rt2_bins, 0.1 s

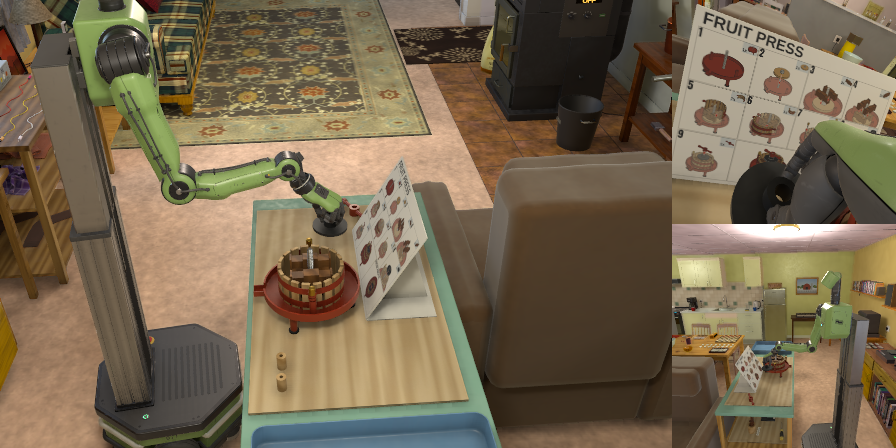R 555 -220 174, 6 19 -98, 88 -46 -3, 15, tips 15 27 124, 15 69 125, 7 45 62, -10 43 56. Base. Camera 263 -1842 1292, 15 81 -57, 98 -20 -1

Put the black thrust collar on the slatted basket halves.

0 121 115 138 127 128 116 254 128 128 128 128 128 128 128 128 128 128 128 128 128 128 128
